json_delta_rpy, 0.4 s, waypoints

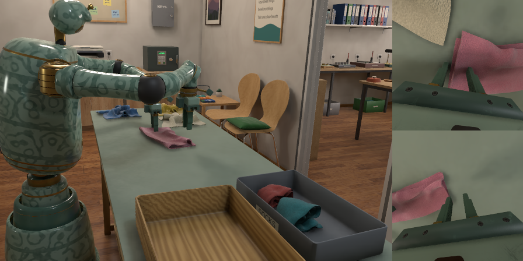R 553 -182 106, -1 2 -100, 10 -99 -2, 26. L 490 129 15, 1 -10 -99, 0 -99 10, 43. Base. Camera 148 -1454 469, 32 91 -28, 95 -32 2

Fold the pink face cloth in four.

{"right": {"position": {"x": 12.9, "y": 37.9, "z": -20.0}, "rotation": {"roll": 0.4, "pitch": -0.3, "yaw": 6.0}, "grip": 0.20}, "left": {"position": {"x": -0.1, "y": 0.0, "z": -5.1}, "rotation": {"roll": 0.3, "pitch": 0.1, "yaw": 0.0}, "grip": 0.40}, "base": {"forward": 0.0, "left": 0.2, "turn_left": 0.0}}
